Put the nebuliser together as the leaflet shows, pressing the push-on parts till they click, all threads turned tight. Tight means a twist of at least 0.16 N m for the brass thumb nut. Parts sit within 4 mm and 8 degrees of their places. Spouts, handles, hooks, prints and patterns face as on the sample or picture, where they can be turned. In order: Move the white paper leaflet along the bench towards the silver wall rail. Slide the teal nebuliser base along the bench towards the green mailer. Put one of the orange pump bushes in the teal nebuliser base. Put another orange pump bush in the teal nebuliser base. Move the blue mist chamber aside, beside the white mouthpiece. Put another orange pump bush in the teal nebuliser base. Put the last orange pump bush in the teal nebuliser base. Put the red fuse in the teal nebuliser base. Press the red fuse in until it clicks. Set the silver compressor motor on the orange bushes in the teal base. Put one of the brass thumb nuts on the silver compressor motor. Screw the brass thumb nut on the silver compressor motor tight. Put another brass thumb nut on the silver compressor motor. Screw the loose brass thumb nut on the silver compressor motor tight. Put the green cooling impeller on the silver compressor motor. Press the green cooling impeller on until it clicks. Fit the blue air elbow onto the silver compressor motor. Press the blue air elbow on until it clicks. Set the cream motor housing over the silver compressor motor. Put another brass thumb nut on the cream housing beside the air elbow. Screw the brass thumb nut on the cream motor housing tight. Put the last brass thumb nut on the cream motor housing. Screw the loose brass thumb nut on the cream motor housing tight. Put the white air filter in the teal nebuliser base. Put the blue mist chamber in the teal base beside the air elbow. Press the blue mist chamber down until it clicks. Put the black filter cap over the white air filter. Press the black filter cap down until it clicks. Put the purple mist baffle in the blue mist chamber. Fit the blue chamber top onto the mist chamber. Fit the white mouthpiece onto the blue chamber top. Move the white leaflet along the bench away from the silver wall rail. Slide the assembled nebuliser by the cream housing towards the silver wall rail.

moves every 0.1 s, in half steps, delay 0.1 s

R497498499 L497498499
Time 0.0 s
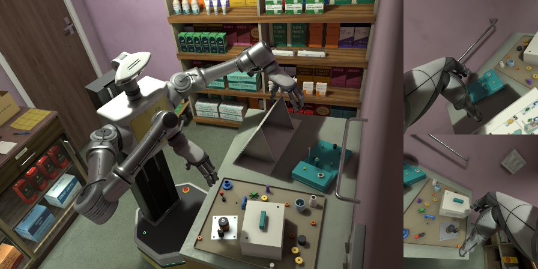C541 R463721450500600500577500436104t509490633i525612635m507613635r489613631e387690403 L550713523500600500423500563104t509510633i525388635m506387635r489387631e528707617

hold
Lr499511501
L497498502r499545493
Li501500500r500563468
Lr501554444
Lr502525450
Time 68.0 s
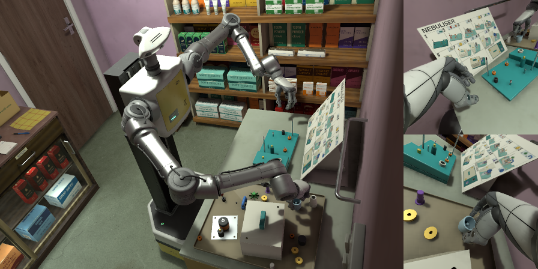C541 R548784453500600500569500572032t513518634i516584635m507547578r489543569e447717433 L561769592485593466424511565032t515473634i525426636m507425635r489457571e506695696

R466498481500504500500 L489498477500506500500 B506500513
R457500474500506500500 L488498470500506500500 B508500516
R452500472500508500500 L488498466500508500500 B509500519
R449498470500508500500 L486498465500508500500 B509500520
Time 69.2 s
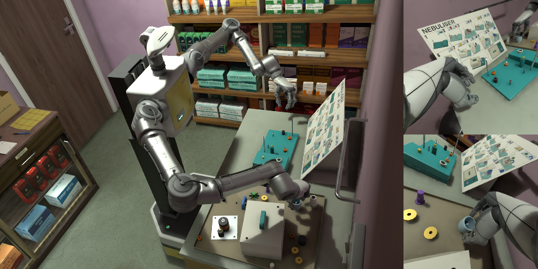C541 R548783454500600500569500572032t513518634i516584635m507547580r489543571e448713423 L561768592485593466425511565032t515473634i525426636m507425635r489457571e505703700

R500500500
R498500501500502500500
R497498499
hold
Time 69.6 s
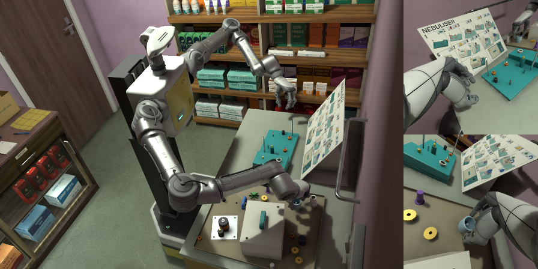C541 R548784454500600500570500572032t513518634i516584635m507547580r489543571e448714423 L561769592485593466425511565032t515473634i525426636m507425635r489457571e505703700

hold
hold
R497482499t500502500i500498500
R496466495500498500500t501505500i500495500
R492456484501494502500t501508500i500491500
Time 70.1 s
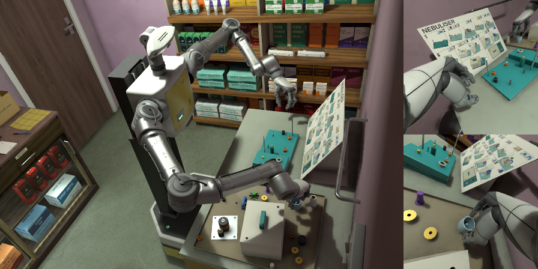C541 R548782453500600500570500572031t513518634i516583635m507547580r489543571e448713423 L561769592485593466425511565032t515473634i525426636m507425635r489457571e505703700

R487458471503488503500t501509500i500495500
R483464449504482505500t500503500i500495500
R477472432505474507500t500503500i500496500
R474486418505470509500t500501500i500498500
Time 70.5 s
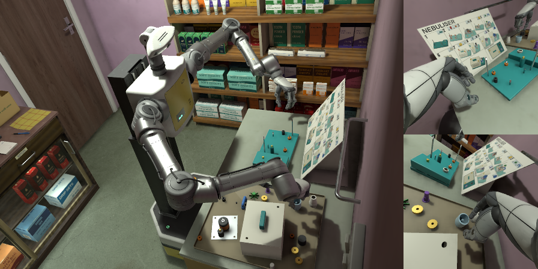C541 R546774446498600501562500578019t515526634i516576635m507547580r489543571e447710422 L561768592485593466425511565032t515473634i525426636m507425635r489457571e505703700

R472498412505466509500t500507499i501493499m500500498r500500499
R471514417505468509500t500501500i500499500m500500501r500500501
R473528427503470509500t500503499i500496499m499500500r500501500
R478540442503476507500t499498501i499502501m500500501r500500501
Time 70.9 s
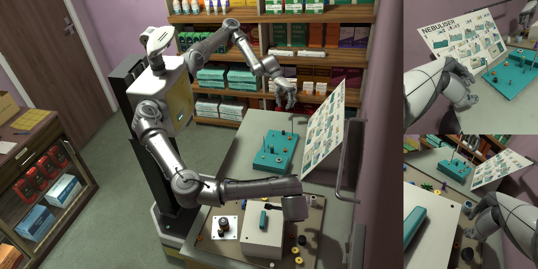C541 R541774431493600504545499589013t515530634i517571635m507547579r489543571e453712425 L561768592485593466425511565032t515473634i525426636m507425635r489457571e505703700

R485544459500484506500
R490544478500492504500
R492538490497496503500e533512526
R495522498
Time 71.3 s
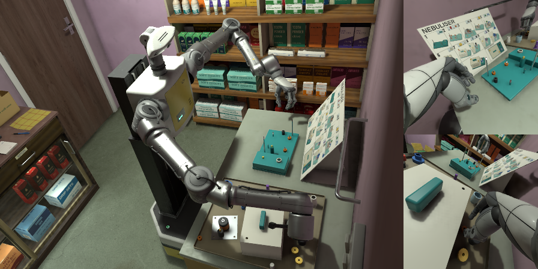C541 R538784421488599505534499594016t515528635i516573636m507547580r489543572e462716431 L561768592485593466425511565032t515473634i525426636m507425635r489457571e505703700

hold
hold
R496498501500500500500
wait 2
R498510501
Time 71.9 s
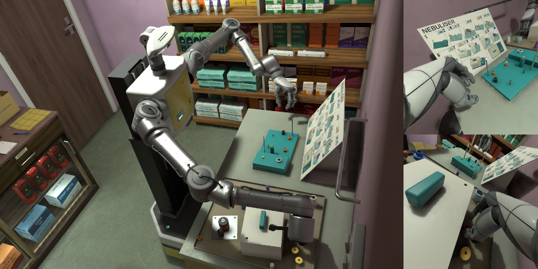C541 R537786421488599504533500594016t515528635i516573636m507547580r489543572e464716433 L561768592485593466425511565032t515473634i525426636m507425635r489457571e505703700

R500520500t501504500i500496500
R500524500t501507500i500493500
R498518501t501507500i501493500
Rt501506500i501494500
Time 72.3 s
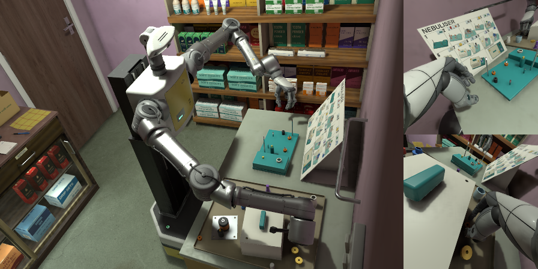C541 R538788421488599505534500594013t515530635i516571636m507547580r489543572e467718435 L561768592485593466425511565032t515473634i525426636m507425635r489457571e505703700

R496502501t501505498i501493498r500500499
Rt501510497i502489497m500500497r500500497
Rt501511496i502488496
Rt501513496i502488496m500500496r500500497
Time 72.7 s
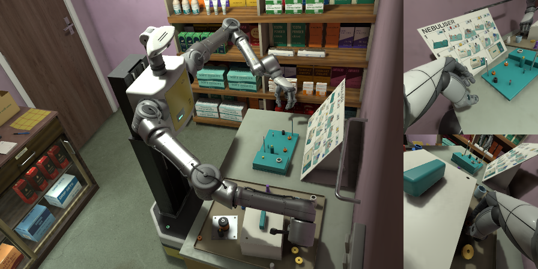C541 R538790421488599504533500594004t516536634i517564636m507547579r489543570e467719436 L561768592485593466425511565032t515473634i525426636m507425635r489457571e505703700

Rt501514496i501487496m500500497r500500497
Rt501514496i502486495m500500497r500500497
Rt501514496m500500497r500500497
R494498502t501512497i502488496m500500497r500501497
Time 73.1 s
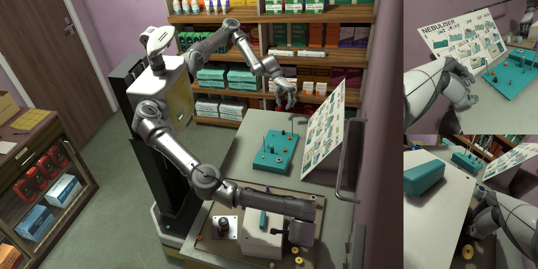C541 R538790421488599504533500594003t516536634i517564636m507547575r489543566e467719436 L561768592485593466425511565032t515473634i525426636m507425635r489457571e505703700

R493498503t501511497i501490497m500500497r500501497
Rt501510497i501491497m500500497r500501497
Rt501508498i501492498m500500497r500501497
Rt501506498i501494498m500501497
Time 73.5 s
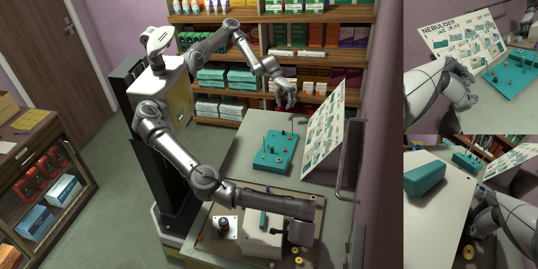C541 R538790421488599504533500594004t516536634i517564636m507547571r489544563e466719435 L561768592485593466425511565032t515473634i525426636m507425635r489457571e505703700

Ri501495498m500501499r500501500
R497488503t500504499i500496499m500500501r500500502
R497470503t500506499i500495499m500499503r500500503
R496444506500498500500t501510497i501490497r500500502
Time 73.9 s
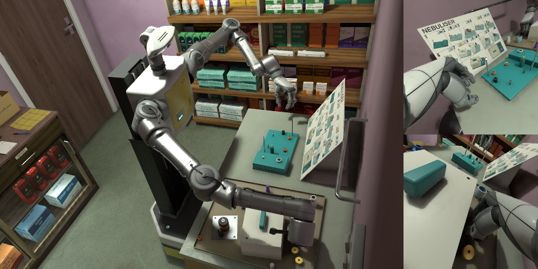C541 R538790421488599504533500594005t516536634i517565636m507548569r489545562e466719435 L561768592485593466425511565032t515473634i525426636m507425635r489457571e505703700

R496424512500496500500t501513496i502487495m500501500r500500499
R495410525500492500500t501509497i502490496m500501498r500501498e482454479
R496404540502488499500t500508498i501492498m500501497e485452482
R496406557502484499500t501511497i502490497r500501498e484458487
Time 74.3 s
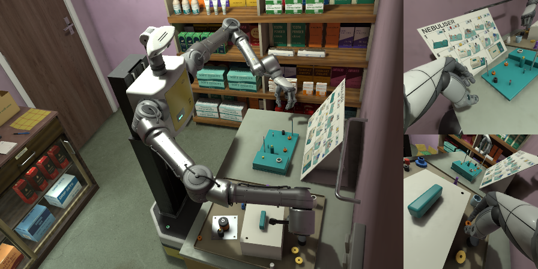C541 R537776423487599503531501595004t516536634i517564635m507548570r489546562e461712430 L561768592485593466425511565032t515473634i525426636m507425635r489457571e505703700

R495412572502478499500t501514496i502487496e493462492
R493426586500474500500t501513496
R495436596501472502500t501511497i502488496
R494446605503470501500t501509497i502490496m500500499
